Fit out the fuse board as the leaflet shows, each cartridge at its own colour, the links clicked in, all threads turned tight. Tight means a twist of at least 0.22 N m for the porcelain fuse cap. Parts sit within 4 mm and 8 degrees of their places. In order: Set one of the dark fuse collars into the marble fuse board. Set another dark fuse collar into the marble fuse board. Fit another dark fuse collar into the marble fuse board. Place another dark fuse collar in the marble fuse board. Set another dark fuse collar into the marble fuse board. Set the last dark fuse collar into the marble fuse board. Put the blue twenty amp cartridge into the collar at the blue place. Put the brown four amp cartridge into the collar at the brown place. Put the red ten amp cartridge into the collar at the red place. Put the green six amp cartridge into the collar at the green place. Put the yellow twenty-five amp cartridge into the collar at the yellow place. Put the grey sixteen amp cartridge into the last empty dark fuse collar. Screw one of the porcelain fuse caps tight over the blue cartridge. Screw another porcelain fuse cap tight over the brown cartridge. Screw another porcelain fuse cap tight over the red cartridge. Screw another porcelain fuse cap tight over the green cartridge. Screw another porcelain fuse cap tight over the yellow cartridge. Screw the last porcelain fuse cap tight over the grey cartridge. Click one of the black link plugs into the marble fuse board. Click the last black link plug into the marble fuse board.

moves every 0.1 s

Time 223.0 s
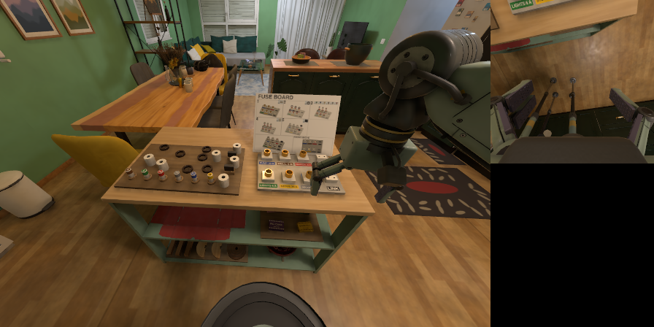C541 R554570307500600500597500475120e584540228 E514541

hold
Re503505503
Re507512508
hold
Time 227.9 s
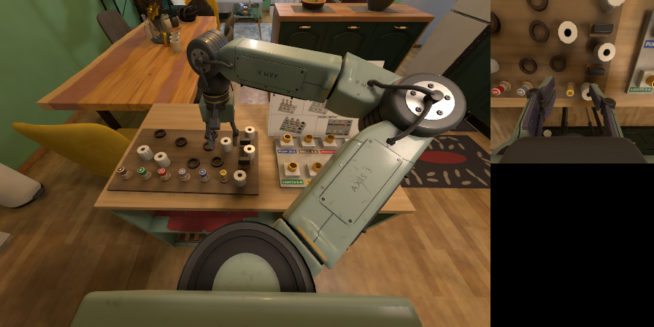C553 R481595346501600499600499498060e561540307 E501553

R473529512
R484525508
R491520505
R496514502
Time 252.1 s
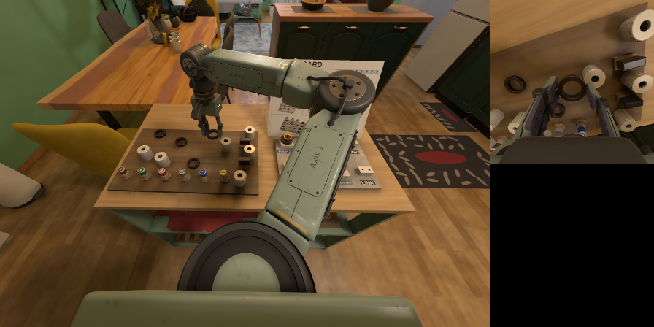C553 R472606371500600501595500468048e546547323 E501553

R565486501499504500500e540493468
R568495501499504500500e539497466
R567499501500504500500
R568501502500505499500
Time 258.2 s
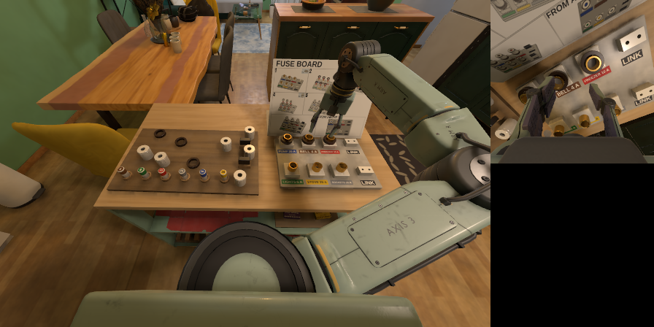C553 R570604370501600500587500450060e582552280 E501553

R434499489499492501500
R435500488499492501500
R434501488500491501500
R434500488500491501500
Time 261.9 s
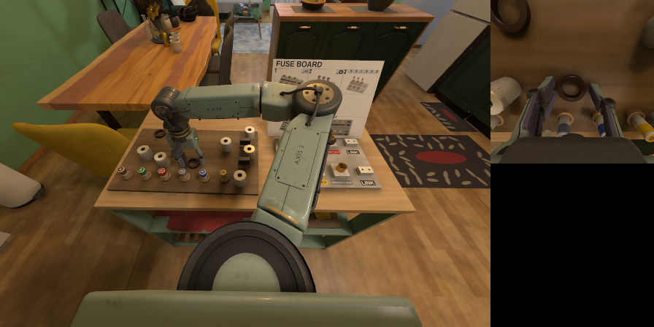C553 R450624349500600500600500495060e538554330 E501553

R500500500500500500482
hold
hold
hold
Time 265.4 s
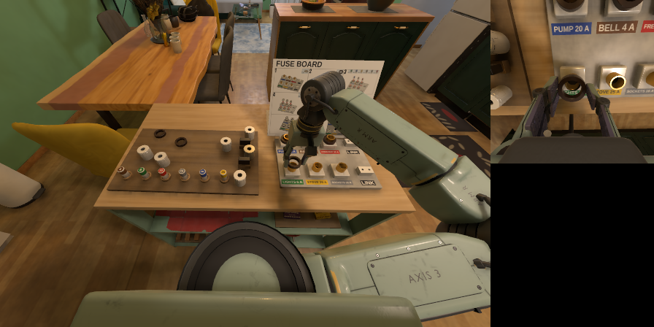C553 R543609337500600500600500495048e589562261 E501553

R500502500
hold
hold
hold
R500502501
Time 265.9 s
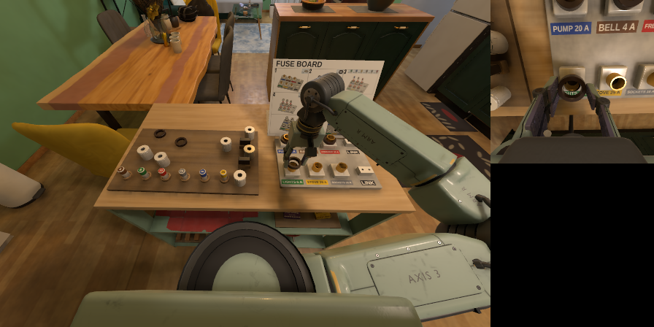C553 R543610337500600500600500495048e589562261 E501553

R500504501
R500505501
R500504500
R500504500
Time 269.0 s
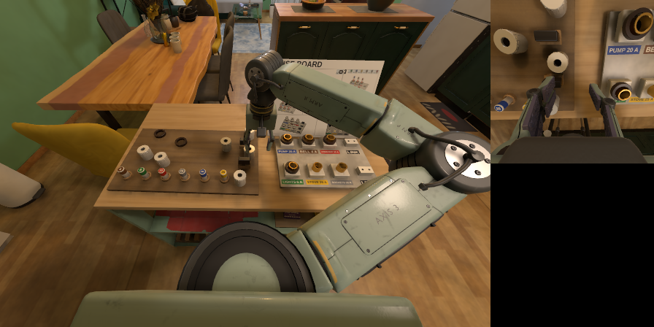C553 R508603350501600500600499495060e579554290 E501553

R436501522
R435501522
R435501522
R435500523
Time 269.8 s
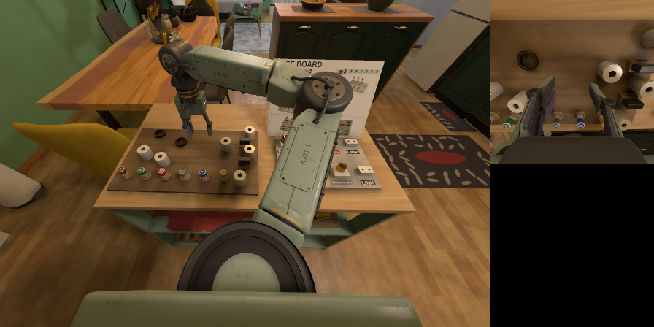C553 R458603367501600499600499495060e539549328 E501553

R439502522
R449504519
R460507515
R471510511
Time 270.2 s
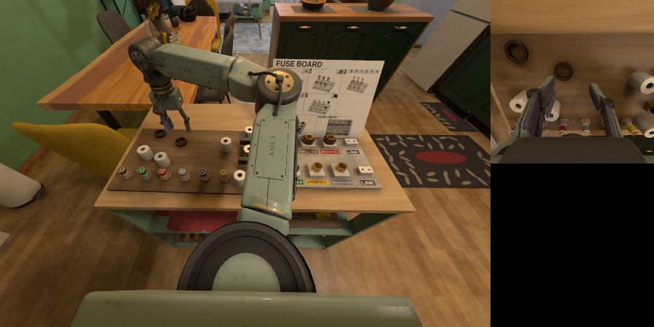C553 R435605375501600500600499495060e517551336 E501553

R480511508
R491510505
R496509503
R499506501
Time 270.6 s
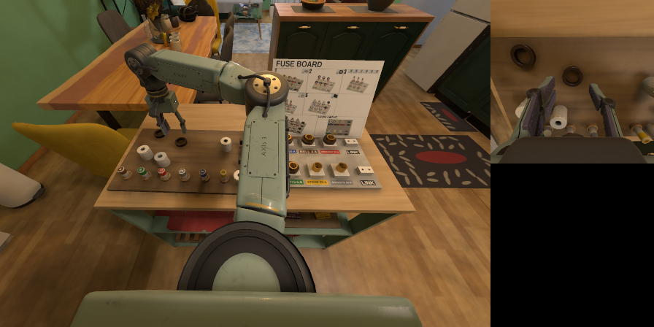C553 R431609377500600500600500495060e512553337 E501553

hold
hold
R500500500
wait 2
R501507500
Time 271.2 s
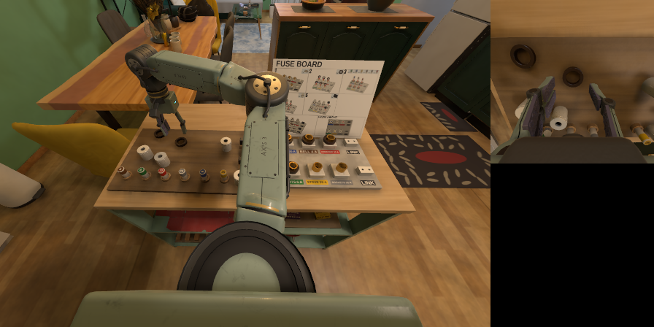C553 R431610377500600500600500495060e512553338 E501553

R501514501
R501524501
R501529501
R501527500
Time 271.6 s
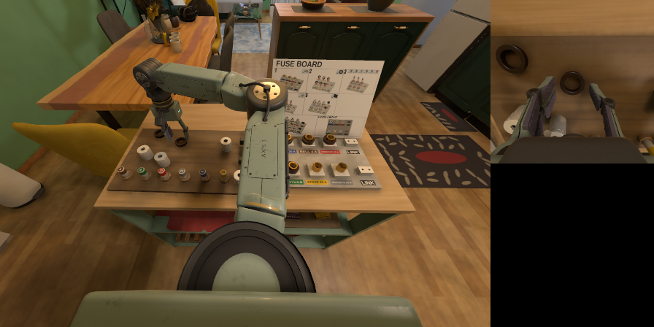C553 R431620377500600500600500495060e513558338 E501553

R500520500
R500510500
R500506499
hold
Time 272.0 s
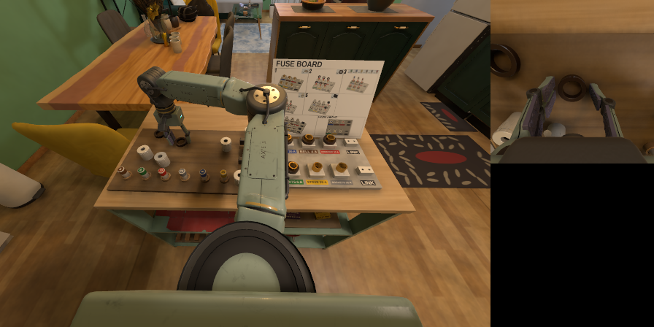C553 R431624377500600500600500495060e513560339 E501553

hold
hold
R500499500500500500482
hold
hold
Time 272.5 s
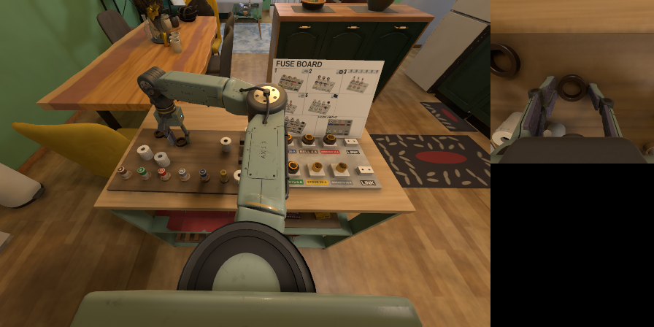C553 R431624377500600500600500495057e513560339 E501553

hold
hold
hold
R500500500500500500492
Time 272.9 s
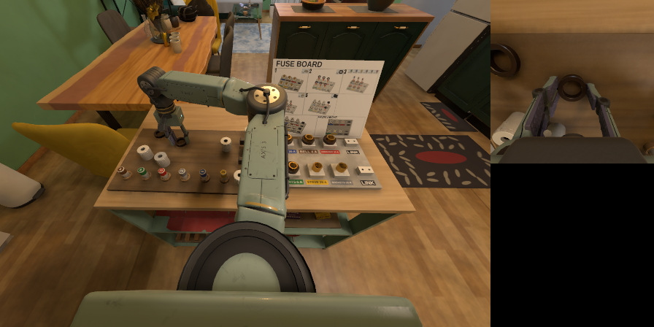C553 R431624377500600500600500495048e513560339 E501553

hold
hold
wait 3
R500492500
R501481500
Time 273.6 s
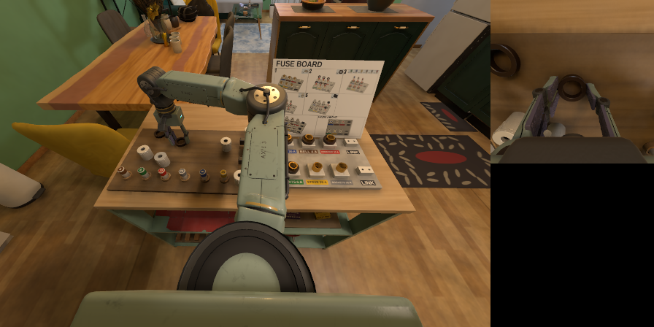C553 R431623377500600500600500495048e513560339 E501553

R507465498
R517455496
R535459490
R551472485499501500500
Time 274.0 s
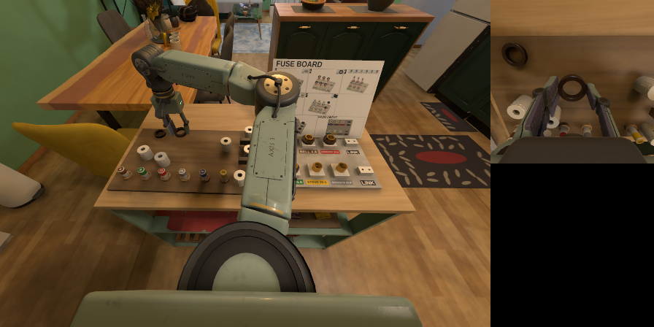C553 R438607375500600501600500495048e520552336 E501553

R562487482499503500500
R564495482499503500500
R565499481499503499500
R566500481499504499500
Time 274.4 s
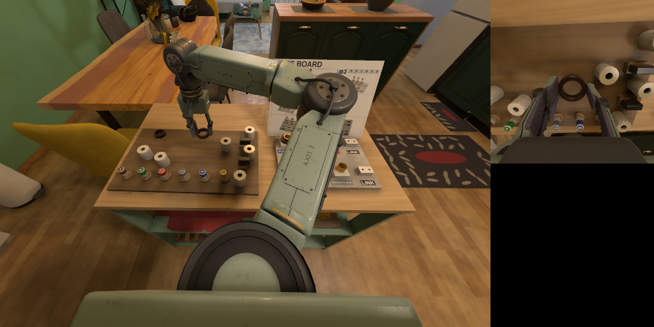C553 R464603367500600501600500492048e544549325 E501553

R567501480499504499500e554499461
R566501480499504500500e550500458
R565501481499504500500
R565501481499503500500
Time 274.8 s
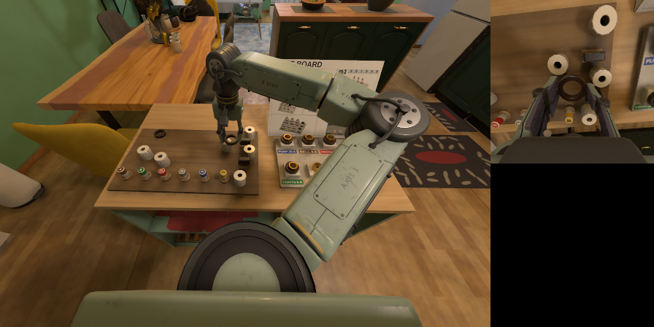C553 R491603359500600501599501486048e565550308 E501553

R565501481499503499500
R567501481499504499500
R566500481500504499500
R564501481500503500500
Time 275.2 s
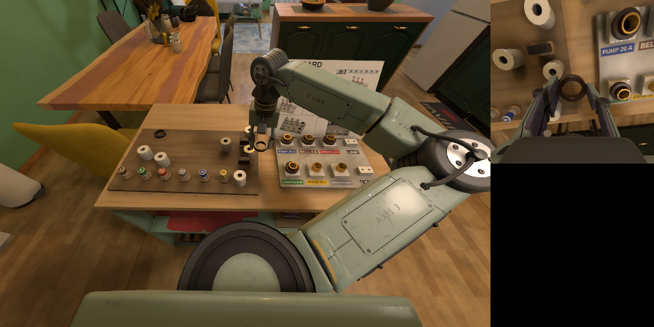C553 R517604351500600500598500481048e580553287 E501553

R566501481499503500500
R565500481499504500500
R563501481
R559502483500502499500
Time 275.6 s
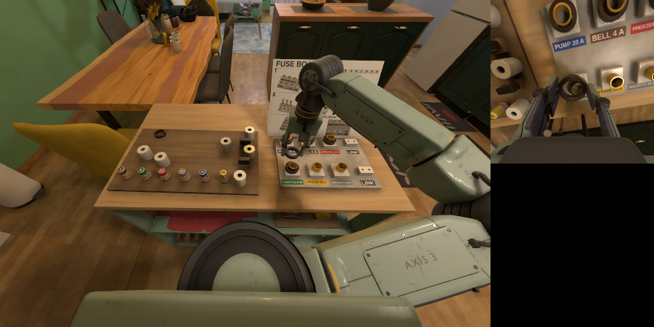C553 R544604343499600500597501477048e588558265 E501553

R551504486
R542506488
R529509491
R519511494
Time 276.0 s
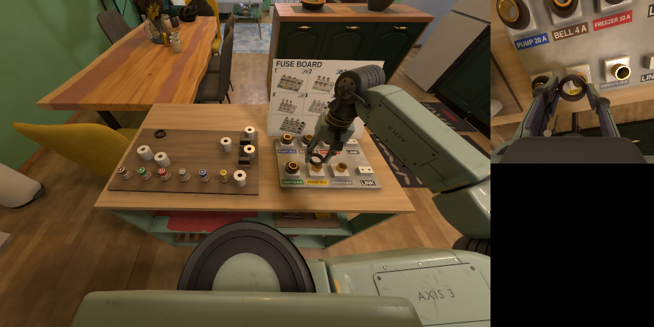C553 R562606338499600500597501476048e589562253 E501553

R510510497
R505508499
R501505500
hold
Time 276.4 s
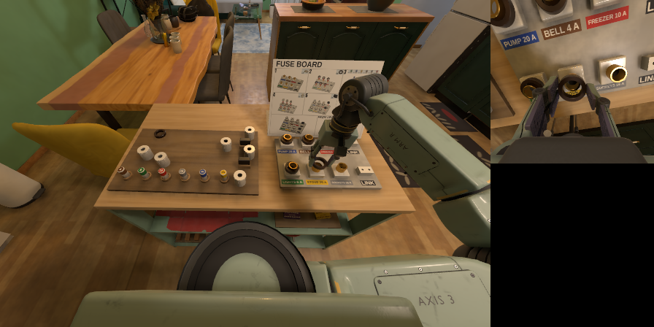C553 R565610337500600500597500476048e590563251 E501553

hold
R500500500
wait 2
R500502501
R501504501
R501505501
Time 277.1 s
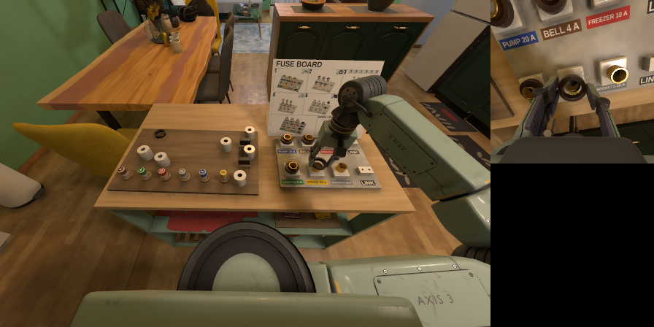C553 R565611337500600500597500476048e590564251 E501553

R500504500
R500504500
R500504500
R500505500
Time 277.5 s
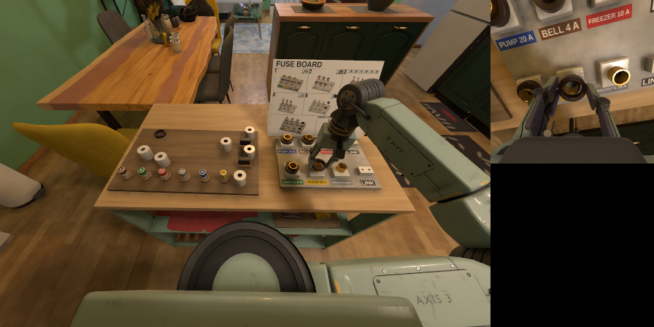C553 R565612337500600500597500476048e590565251 E501553

R499506500
R500508500
R500509500
R500509500
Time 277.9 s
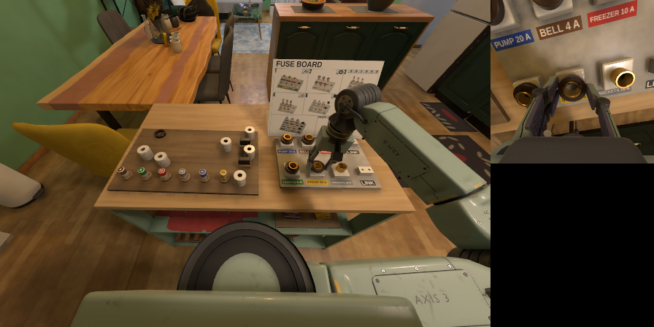C553 R565615337500600500597500476048e590566251 E501553

R500507500
R500504500
hold
hold
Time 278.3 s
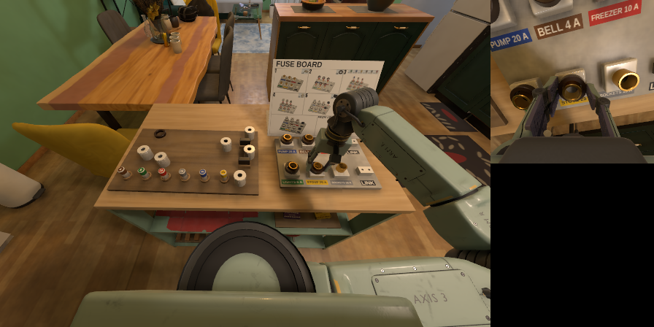C553 R565617337500600500597500476048e590567251 E501553

R500501500500500500512
hold
hold
hold
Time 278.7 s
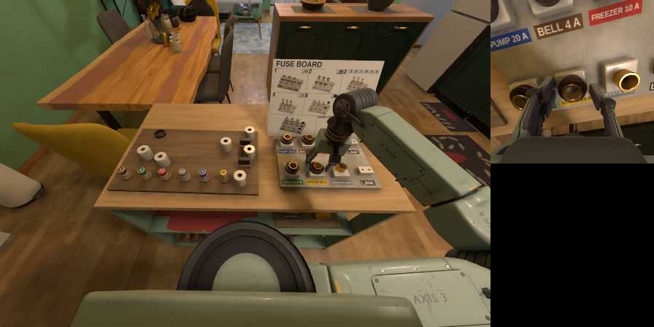C553 R565618337500600500597500476060e590567251 E501553

hold
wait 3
R500491500
R498482501
R486472504
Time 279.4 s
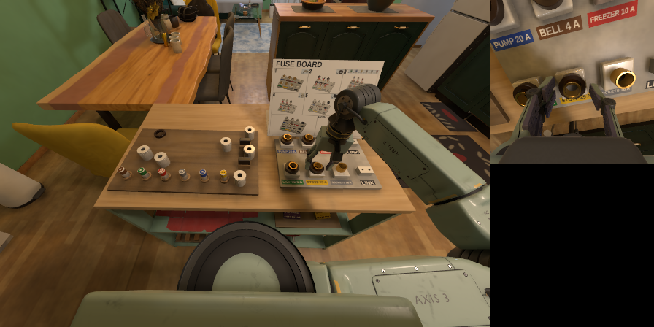C553 R565614337500600500597500476060e590566251 E501553

R471468509
R455475515
R443486519
R437495520
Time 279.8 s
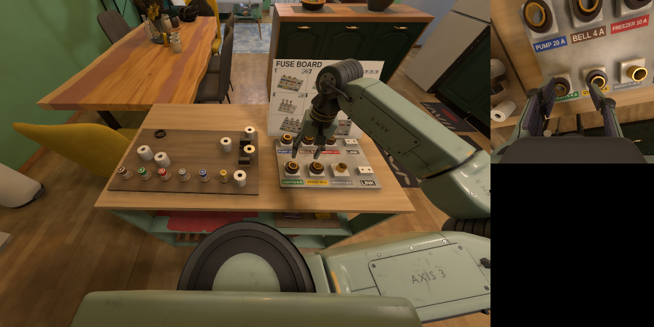C553 R548604343500600500597500476060e588558263 E501553

R436499520
R436500520e482486550
R437500521e478487551
R436500521
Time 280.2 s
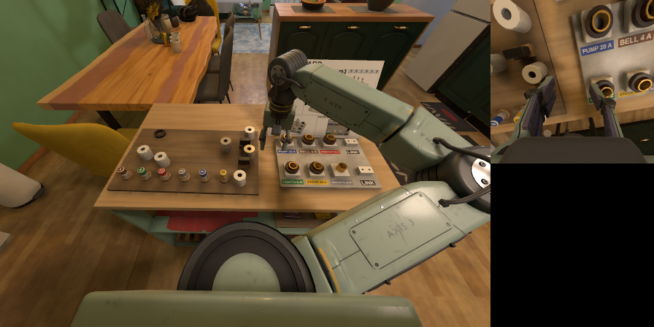C553 R522603351501600500597499476060e581553285 E501553

R437500520
R437500520
R438500520
R437500520
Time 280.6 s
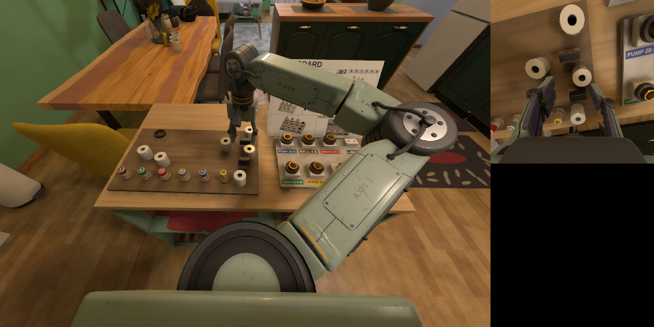C553 R499603359501600500597499476060e567550306 E501553

R437500521
R437500521
R436500521
R438500521
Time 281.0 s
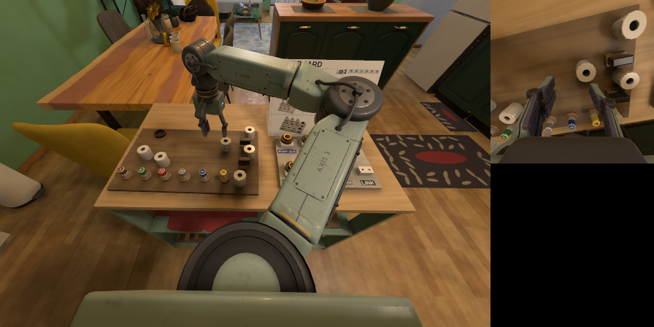C553 R472604367501600499597499476060e547548323 E501553

R437500521
R438501521
R438500521
R437500521
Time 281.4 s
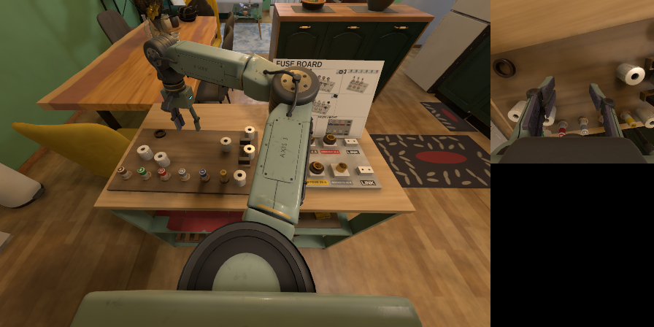C553 R443604377501600499597499476060e522549334 E501553

R438500521
R440501520
R443502520
R452505517
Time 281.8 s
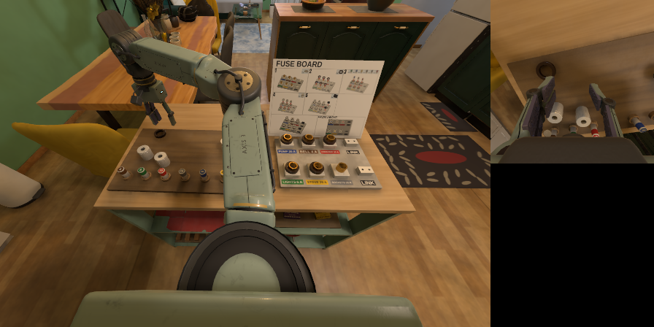C553 R418604385501600499597499476060e494552338 E501553

R462508514
R475510510
R483511508
R492510506
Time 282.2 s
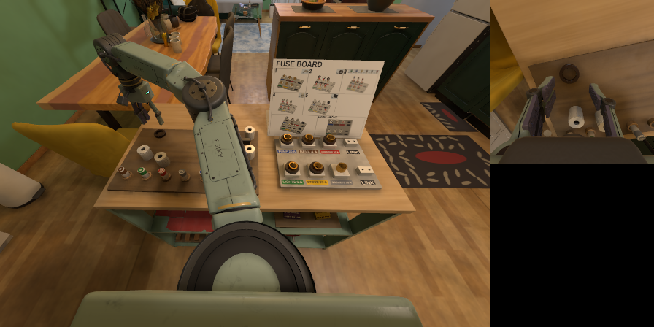C553 R405607389500600499597500476060e478555336 E501553

R496508503
R499505501
hold
hold
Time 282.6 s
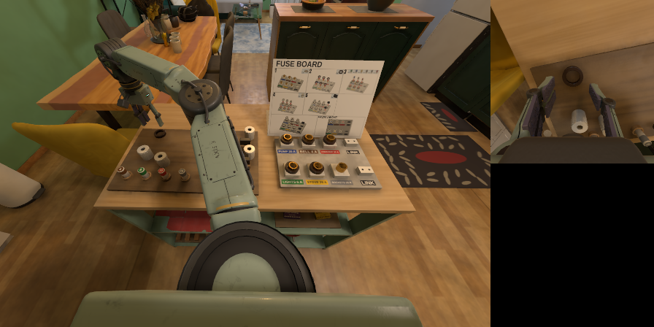C553 R404609390500600500597500476060e476557336 E501553

hold
R501507501
R501514502
R501524502
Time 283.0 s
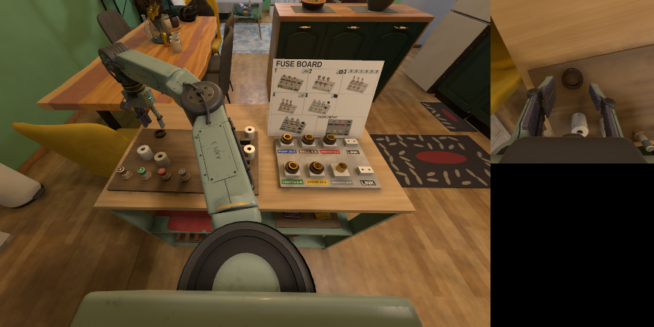C553 R404613390500600500597500476060e477558336 E501553

R500529500
R500526500
R500520500
R500510500
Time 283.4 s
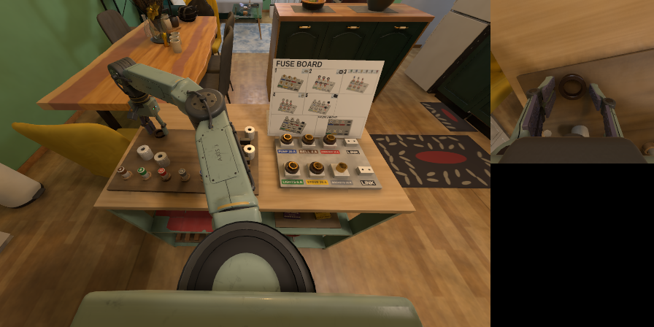C553 R404623390500600500597500476060e478563337 E501553

R500506500
hold
hold
hold
R500500500500500500482
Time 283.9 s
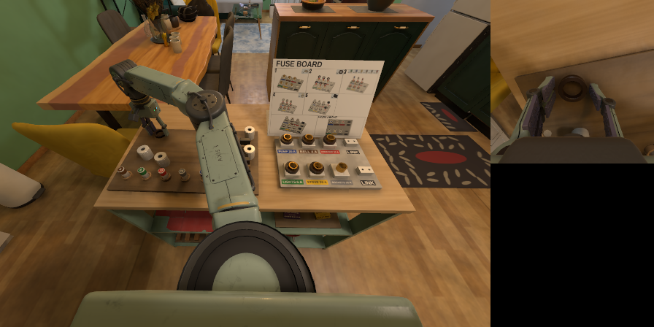C553 R404624390500600500597500476060e478564337 E501553

hold
hold
hold
hold
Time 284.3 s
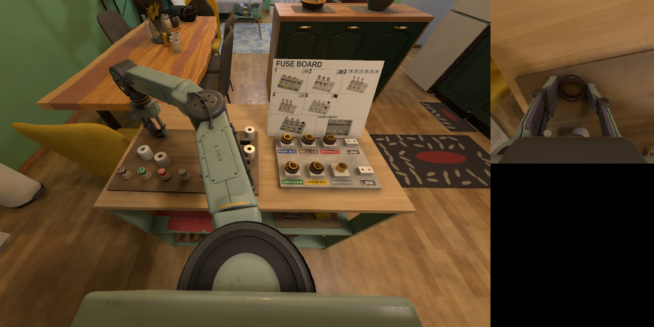C553 R404624390500600500597500476049e478564337 E501553

hold
R501500500500500500491
hold
R500500500
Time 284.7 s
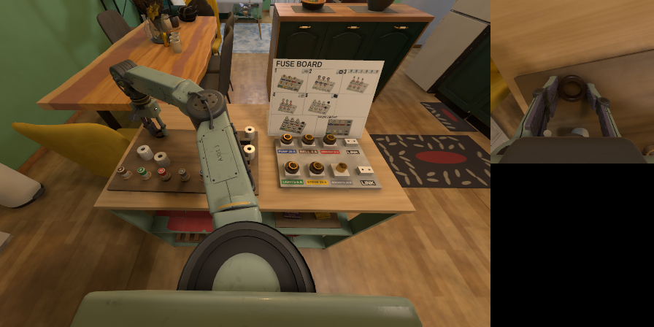C553 R405624390500600500597500476048e478564337 E501553

hold
hold
hold
R500491500
R502479499
